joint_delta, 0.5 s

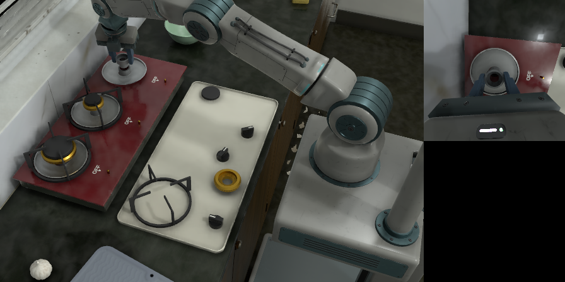R joints 8 68 -15 45 5 63 -117, 750 -209 115, 3 -17 -98, -98 -19 0, 41. Torso joints 596. Camera 100 828 1067, 22 -64 -74, -94 -34 1

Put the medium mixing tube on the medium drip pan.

R501510502498500492502490
